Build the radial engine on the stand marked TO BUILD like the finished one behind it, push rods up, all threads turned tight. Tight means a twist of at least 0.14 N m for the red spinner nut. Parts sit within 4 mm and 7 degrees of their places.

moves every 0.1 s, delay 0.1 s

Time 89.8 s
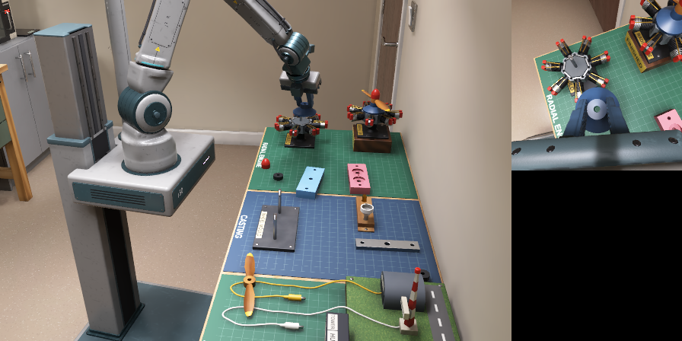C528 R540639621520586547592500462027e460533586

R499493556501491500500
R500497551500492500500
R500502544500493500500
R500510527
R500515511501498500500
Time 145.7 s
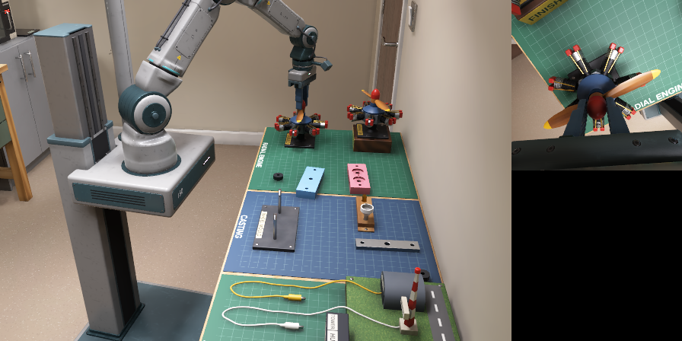C528 R539652647500600499440500420027e478549602

R499501502500557500500
R500501502501557500500
R500501502501558500500
R500501502500558500500e490503516
R500501502500558500500
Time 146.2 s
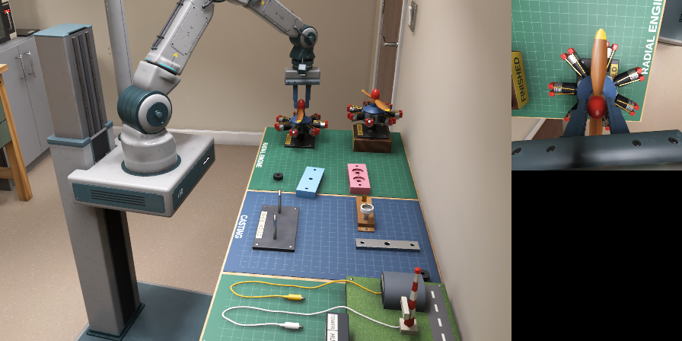C528 R539652647500600500400500510027e473549609

R501502502500558500500
R501502502500558500500
R501502502500558500500e490506517
R501502502500558500500
R502502501500558500500
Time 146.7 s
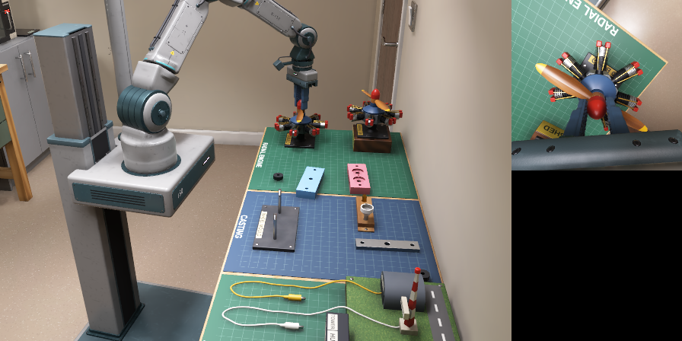C528 R538652647500600499458501591027e468551616

R502502501500558500500
R502502500500557499500e490509518
R502502500500557499500
R502502500500558500500
R502502499500556500500
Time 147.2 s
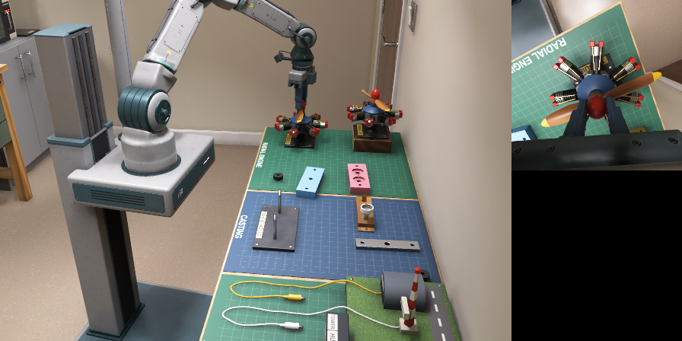C528 R538652647500600500555500583027e463554624

R502502499500543500500
R502502499500529500500e495508511
R502502499499521500500
R502502498499520500500
R501502498500519500500
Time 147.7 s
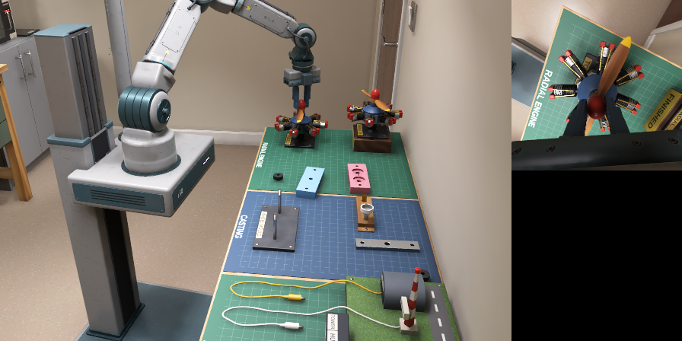C528 R538652648500600500593500536027e460558630

R501503498500522500500
R501503498499535500500
R501503498499549500500
R501503498499556500500e493516517
R501503497500558500500
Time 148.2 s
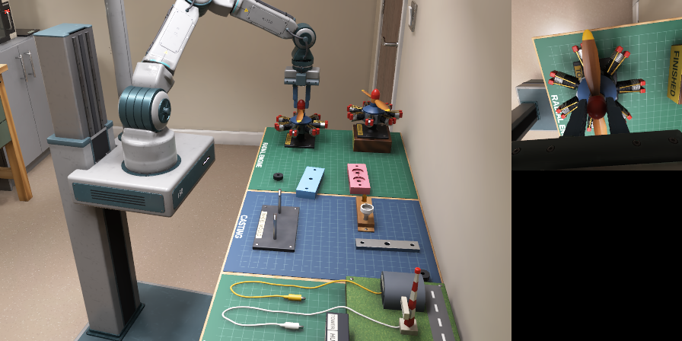C528 R539652648500600500597500474027e458561634

R501503497500558500500
R501503497499558500500e495519516
R501503497499558501500
R501503497500554501500e496520515
R501503498500535500500
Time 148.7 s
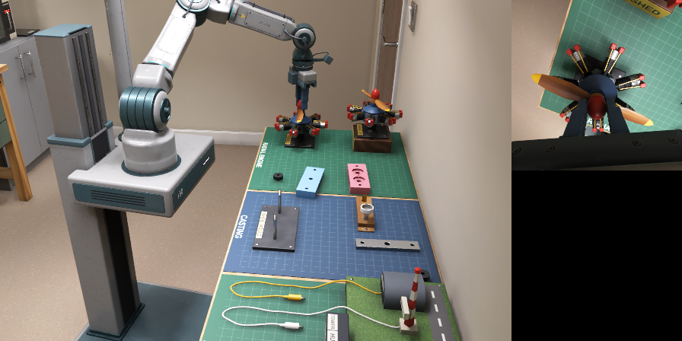C528 R539652648500600500528500404027e454569641

hold
hold
hold
R500500500500500500500
hold
hold
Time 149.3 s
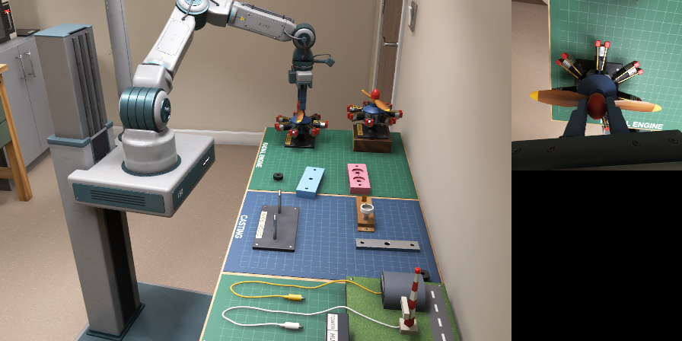C528 R539652648500600500508500400027e453573644

hold
R501500499500500500510
hold
R500500500
hold
R500500500500493500500
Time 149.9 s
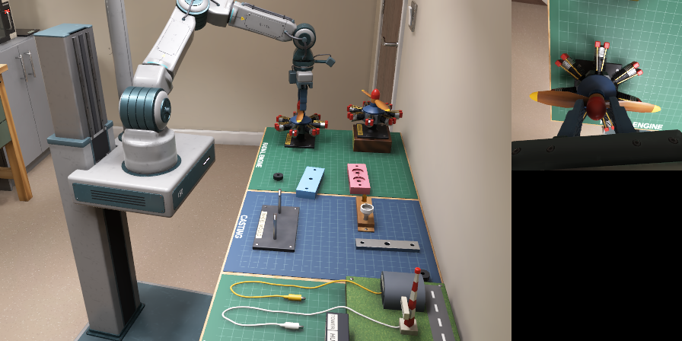C528 R539652648500600500508500400037e453573644

R500502499500473500500
R500502498500456500500
R500501498500448500500e504487489
R500500499500447500500
R499500501500447500500
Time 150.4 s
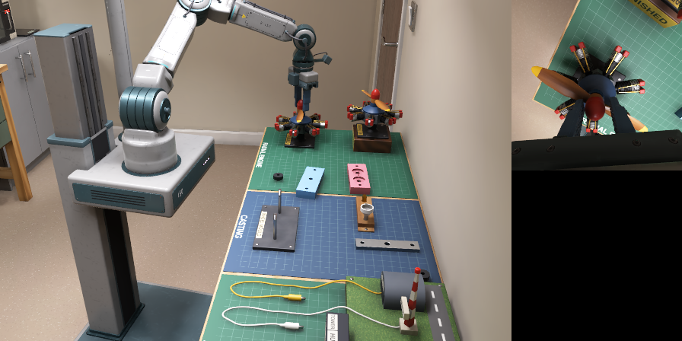C528 R539653647500600500557500418037e455568640

R499499501500447500500
R500499500500447500500e505487487
R500500500500447500500
R500500500501447500500
R500499500501447500500
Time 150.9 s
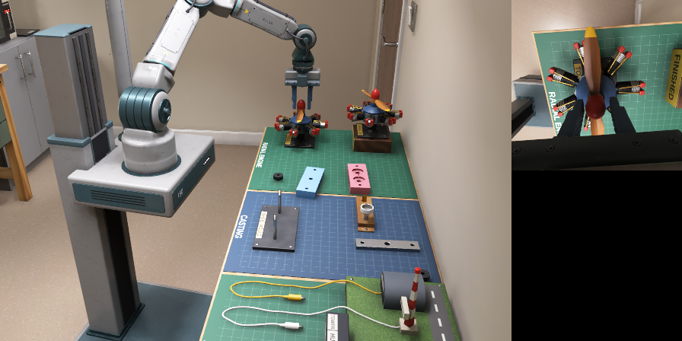C528 R539653647500600499600500500037e458561634

R500499500500448500500e506490487
R499500500500448500500
R500500500500447500500
R500499499500447500500
R500499500500447500500e507493488
